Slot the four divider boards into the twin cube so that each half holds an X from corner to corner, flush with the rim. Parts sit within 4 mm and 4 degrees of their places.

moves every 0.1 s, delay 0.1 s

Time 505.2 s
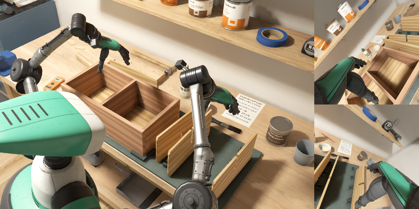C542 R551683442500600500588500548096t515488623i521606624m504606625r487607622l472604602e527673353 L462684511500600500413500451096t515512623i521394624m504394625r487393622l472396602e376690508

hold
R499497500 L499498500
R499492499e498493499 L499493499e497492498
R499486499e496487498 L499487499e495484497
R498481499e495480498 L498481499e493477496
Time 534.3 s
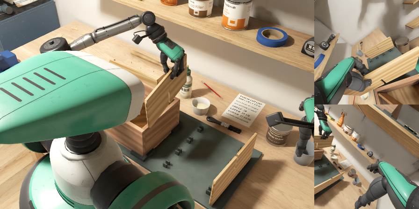C542 R589638380510594533531466589096t515488623i521606624m504606625r487607622l472604602e563659284 L513682495501600499409501540004t515465624i523447626m507446625r490458556l478458551e412652479

L456499519498474500500
L459500519498476500500
L462501517499478500500
L469503514499483500500
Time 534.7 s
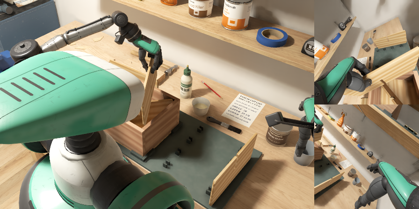C542 R589638380510594533531466589096t515488623i521606624m504606625r487607622l472604602e564659284 L495682504502600498400503504004t515465624i523447626m507446625r490458556l478458551e394650471

L476505510499489500500
L484508507500494500500
L491510505
L497507502
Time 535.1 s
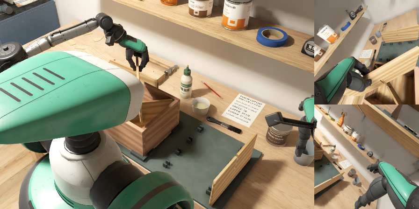C542 R589638380510594533531466589096t515488623i521606624m504606625r487607622l472604602e564659284 L486685508503600498401503489004t515465624i523447626m507446625r490458556l478458551e387649467

L499502500
Lt503483494
hold
L500500500
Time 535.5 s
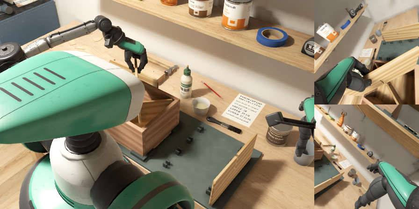C542 R589638380510594532531466589096t515488623i521606624m504606625r487607622l472604602e564659284 L485687508503600498401503489004t515465624i523447626m507446625r490458556l478458551e387649467

L499503501499498500500
L499506502498496501500
L499509502498497501500
L500511501498499501500
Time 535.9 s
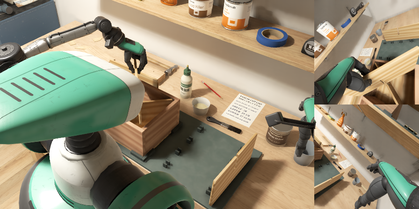C542 R589638380510594533531466589096t515488623i521606624m504606625r487607622l472604602e563659284 L485688508502600496401502485004t515465624i523447626m507446625r490458556l478458551e387649467

L501509499
L501505498498500500500
L501503498498500500500
L501502499498500501500
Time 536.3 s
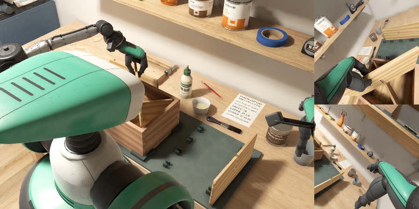C542 R589638380510594532531466589096t515488623i521606624m504606625r487607622l472604602e564659284 L485692508502600493401501485004t515465624i523447626m507446625r490458556l478458551e388650468

L501503502496500500500
L500505504495500500500
L500505505496500500500
L499504505497500500500t504483494i498510496m499505498
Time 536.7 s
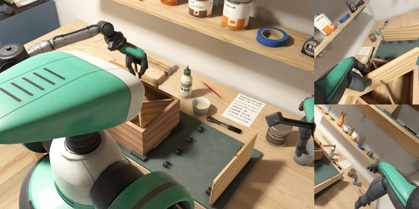C542 R589638380510594533531466589096t515488623i521606624m504606625r487607622l472604602e563659284 L485694509501599488401500485004t515465624i523447626m507446625r490458556l478458551e390651469

hold
hold
hold
L500499501501501499500
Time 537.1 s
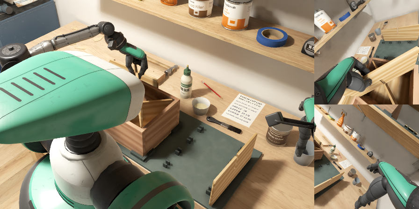C542 R589638380510594533531466589096t515488623i521606624m504606625r487607622l472604602e563659284 L485695510501599486401499485004t516465624i524446626m506446625r490458556l478458551e390651469

L500501502501502499500
L499508502501501499500
L500516500
L500522500
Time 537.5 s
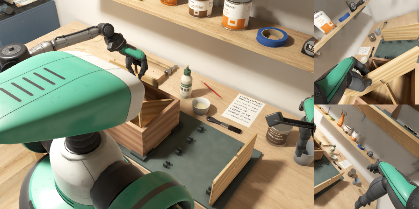C542 R589638380510594533531466589096t515488623i521606624m504606625r487607622l472604602e564659284 L485699511503599488401501487004t516465624i524446626m506446625r490458556l478458551e390651469

L500523500
L499521500
L500517500
L500510500
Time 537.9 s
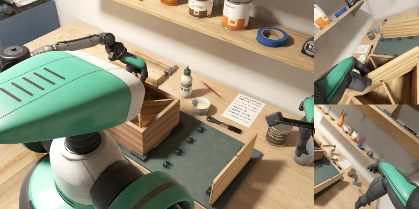C542 R589638380510594533531466589096t515488623i521606624m504606625r487607622l472604602e564659284 L485708511503599488401501487004t516465624i524446626m506446625r490458556l478458551e390652469

hold
hold
hold
L500500498501500500500
L500503498501499500500
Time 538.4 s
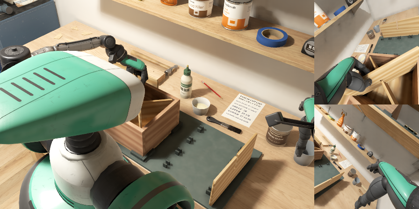C542 R589638380510594533531466589096t515488623i521606624m504606625r487607622l472604602e564659284 L485709511503599488401501487004t516465624i524446626m506446625r490458556l478458551e390652469

L499506499
L499508500
L499509500
L500511500
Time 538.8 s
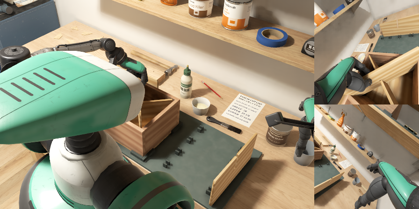C542 R589638380510594533531466589096t515488623i521606624m504606625r487607622l472604602e563659284 L485713510503599489401501486004t516465624i524447626m506446625r490458556l478458551e390653469

L500518500
L500525499
L500529500
L500529500
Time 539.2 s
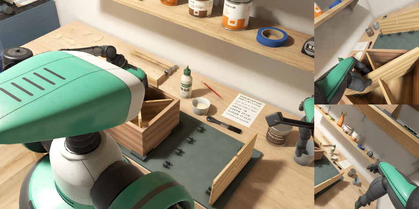C542 R589638380510594533531466589096t515488623i521606624m504606625r487607622l472604602e563659284 L485722510503599488401501486004t516465624i524446626m506446625r490458556l478458551e391655470

L500523500
L500515500
L499506500501500500500
Lt502484495i498511496
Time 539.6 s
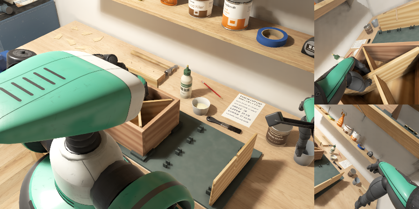C542 R589638380510594532531466589096t515488623i521606624m504606625r487607622l472604602e564659284 L485730510503599489401501486004t516465624i524447626m506445625r490458556l478458551e393656471

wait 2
Lt501492498i498505498m500503499
Lt500500499i499500500m500500501
L500499500t500501500i499499500m500499500
L500496500t500501500i500498500m500498500
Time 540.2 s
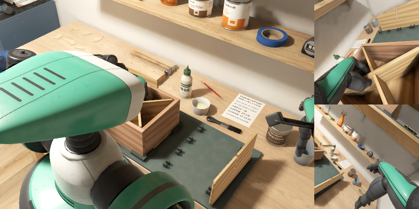C542 R589638380510594533531466589096t515488623i521606624m504606625r487607622l472604602e563659284 L485730510503599489401501486007t515467624i524445627m506444626r490458556l478458551e393656470

L500487500t500502500i500498499m500498499
L500475499t500502500i500497500m500497500
L504461496t500507500i500489500m500491500r500500503l500501502
L511453491500501500500t500512500i500485500m500486500r500501504l501503503
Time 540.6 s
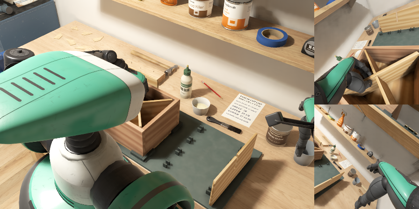C542 R589638380510594532531466589096t515488623i521606624m504606625r487607622l472604602e564659284 L486720510503599489401501486014t515470625i524441626m506440625r490458557l478459552e391654470

L524458481500504500500t500512500i500485499m500486500r501503504l501502505
L538469471500508500500t500506500r500501505l500501503
L547483465501511500500t500502500l500500502
L551493462502513500500r500500504l500500502
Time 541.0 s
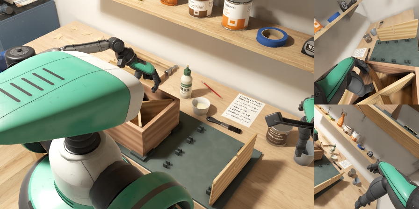C542 R589638380510594533531466589096t515488623i521606624m504606625r487607622l472604602e563659284 L500706499502600490400501496038t515480625i524427625m506427626r490459562l478461556e397655473

L552498461502514500500r500500502l501501502e538510515
L551500461502514500500r500500502l501500502e543508514
L550500461502514499500r500500502l501500502e544508511
L550500460501514499500e548509508
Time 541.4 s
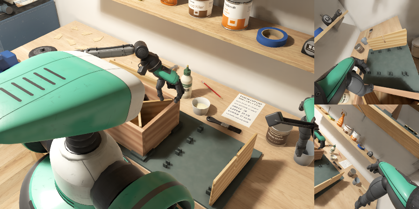C542 R589638380510594532531466589096t515488623i521606624m504606625r487607622l472604602e564659284 L521706482500600493401501517038t515480625i524426625m506426626r490459565l479461559e415659479

L550499461502514499500l500500501e552507505
L551499461502514499500i500501500e554507501
L551500461502514499500e556505497
L551500461502514499500e558504492
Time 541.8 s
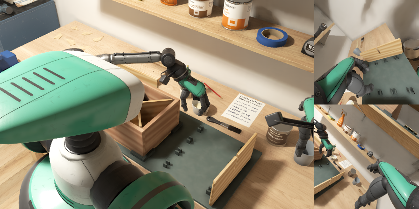C542 R589638380510594532531466589096t515488623i521606624m504606625r487607622l472604602e563659284 L543706466499600495407501537038t515480625i524427625m506426626r490460566l479461559e438662480

L550500461502514499500e557502487
L550499460502514499500e559502481
L550502461502514499500e559501475
L549507462502513499500e555501470
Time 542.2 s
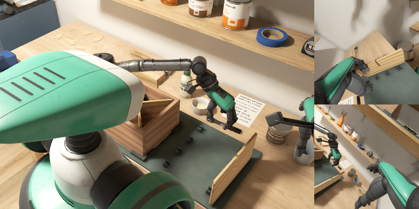C542 R589638380510594532531466589096t515488623i521606624m504606625r487607622l472604602e563659283 L565706449498600498417500556038t515480625i524427625m506426626r490460566l479461559e464663472

L542517468502510499500e546503469
L532527476501507499500
L518528487
L506524496
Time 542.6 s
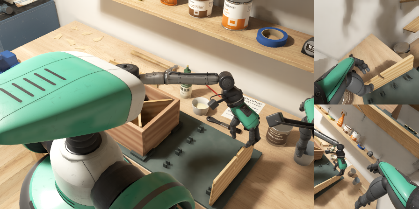C542 R590638380510594532531466589096t515488623i521606624m504606625r487607622l472604602e563659283 L579716438498600500424499565038t515480625i524427625m506426626r490460566l479461559e479665459

L500514501
hold
hold
hold
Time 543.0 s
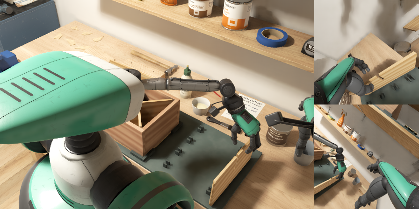C542 R589638380510594532531466589096t515488623i521606624m504606625r487607622l472604602e563659283 L579719438499600500424499565038t515480625i524427625m506426626r490460566l479461559e479667459

L500510499501500499500t500496500i500502500m500503500
L499520498t500494500i500505500m500505500
L498523499m500505500
L499521500t500495500i500505500m500506500
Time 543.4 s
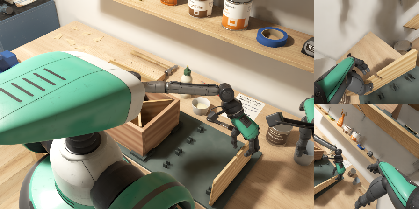C542 R589638380510594533531466589096t515488623i521606624m504606625r487607622l472604602e563659283 L579726437500600501424499565029t515475625i524431625m506431626r490460566l479461559e479670458

L500517500t500495500i500505500m500506500
L500513500t500495500i500505500m500506500
L500506500t500495500i500505500m500506500
Lt500495500i500505500m500506500
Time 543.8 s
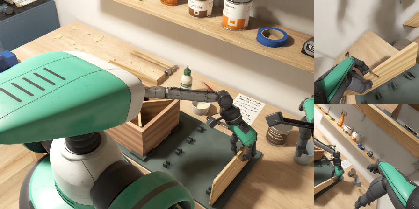C542 R589638380510594533531466589096t515488623i521606624m504606625r487607622l472604602e563659284 L579731437500600500424500565017t515469625i524437625m506438626r490460566l479461559e479673457

Lt500495500i500505500m500506500
L499500500t500495500i500505500m500506500
Lt500495500i500505500m500506500
Lt500499499i499505500m500501499
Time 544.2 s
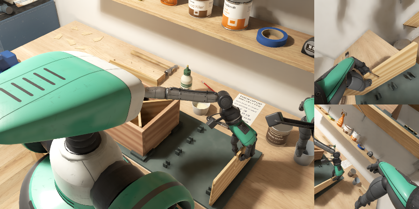C542 R589638380510594533531466589096t515488623i521606624m504606625r487607622l472604602e563659284 L579731437500600501424500565007t515465625i524443625m506444626r490460566l479461559e479673457

Li499505500
Lt500496499i499501500m500503499
Lt501489497i499503498m500506498r500500499l500500499
Lt502483495i499505497m500508497r500500497l501500497
